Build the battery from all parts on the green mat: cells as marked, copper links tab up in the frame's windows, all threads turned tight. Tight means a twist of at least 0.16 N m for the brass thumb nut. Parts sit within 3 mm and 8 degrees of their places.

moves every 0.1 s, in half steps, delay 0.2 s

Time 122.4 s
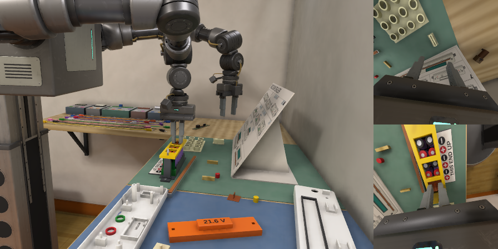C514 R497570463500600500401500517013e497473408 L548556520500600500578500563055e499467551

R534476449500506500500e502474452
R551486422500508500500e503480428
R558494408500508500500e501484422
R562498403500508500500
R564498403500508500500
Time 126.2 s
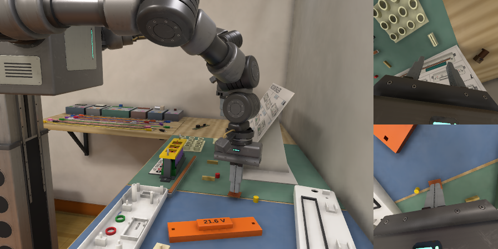C514 R537582404500600500407499537000e495481372 L548556520500600500578500563055e499467550

R443426566500492500500
R427452585500490500500
R422474591500488500500
R416492597500488502500e510490550
R416498597500488502500e510492560
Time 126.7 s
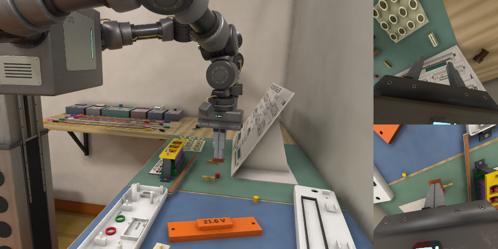C514 R525565418501600500405501532000e494467372 L548556520500600500578500563055e499467550

R416500599500488502500
R418502597500488500500
R420504595500490500500
R427508583500490500500
R442512564
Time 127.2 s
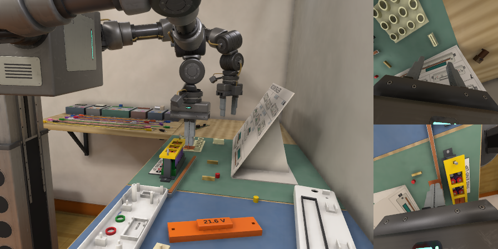C514 R505564441501600500402501522000e497466386 L548556520500600500578500563055e499467550

R462512544500494500500
R481510521
hold
R500502500502500502500
hold
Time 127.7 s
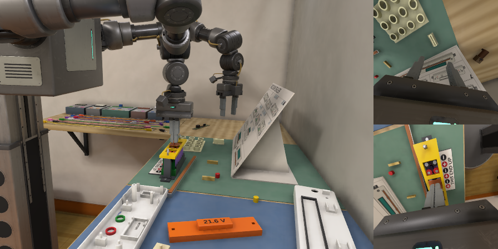C514 R495567453501600499402501517000e497469399 L548556520500600500578500563055e499467550

hold
hold
R500504498
R500508498
R502512498
R502512500
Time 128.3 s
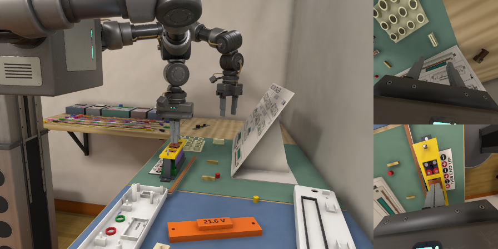C514 R495567452500600500402500517000e498470398 L548556520500600500578500563055e499467550

R500512500
R500510500
hold
hold
hold
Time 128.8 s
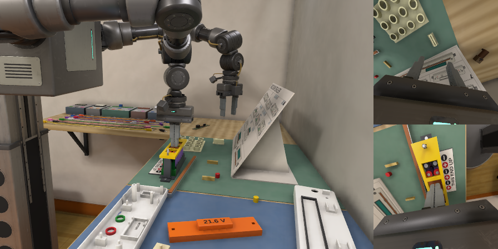C514 R495570452500600500402500518000e498472398 L548556520500600500578500563055e499467550

hold
R498500500500500500513
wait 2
R500500500
R500490498
R500474494
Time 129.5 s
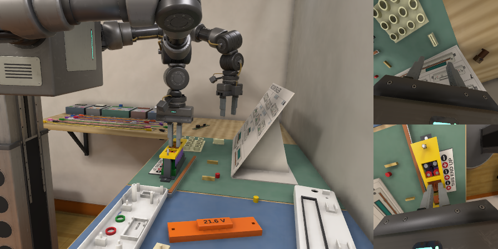C514 R495570452500600500402500518013e498472398 L548556520500600500578500563055e499467550

R501462470e497466468
R501462434e493460436
R502472398500502500500
R501484378500504500500
R503492370
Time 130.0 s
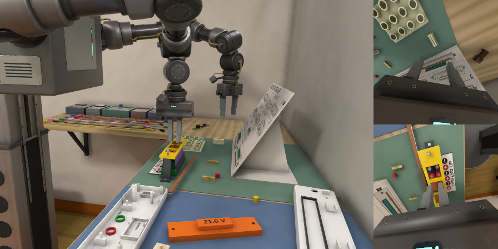C514 R496564445500600500402500518013e497466388 L548556520500600500578500563055e499467550

R503498372
R501500372498502500500e463492381
R501500374e455492386
R501500372500504500500e445494382
R501500372e440502388
